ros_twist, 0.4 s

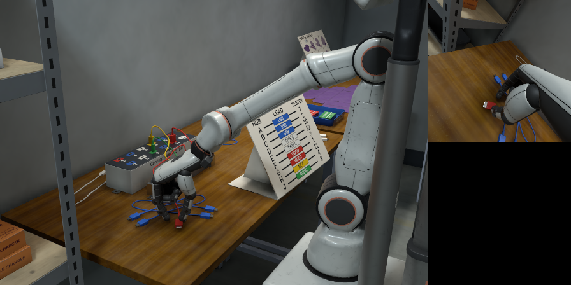R 483 126 908, -3 -1 -100, 94 35 -4, 10, tips 21 44 176, 23 89 179, 7 62 105, -14 57 94, -30 56 85. Base. Camera -224 1035 1560, 50 -79 -36, -84 -54 1

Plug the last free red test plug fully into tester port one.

twist: {linear: {x: -0.014, y: -0.010, z: -0.003}, angular: {x: 0.00, y: 0.00, z: 0.00}}
gripper: {position: 0.012}
thumb: {thumb_x: 0.002, thumb_y: 0.000, thumb_z: 0.002}
index: {index_x: 0.003, index_y: -0.001, index_z: 0.000}
middle: {middle_x: -0.003, middle_y: 0.000, middle_z: 0.000}
ring: {ring_x: 0.000, ring_y: 0.000, ring_z: 0.000}
little: {little_x: 0.000, little_y: 0.000, little_z: 0.000}
cmd_vel: {linear: {x: 0.000, y: 0.000}, angular: {z: 0.000}}
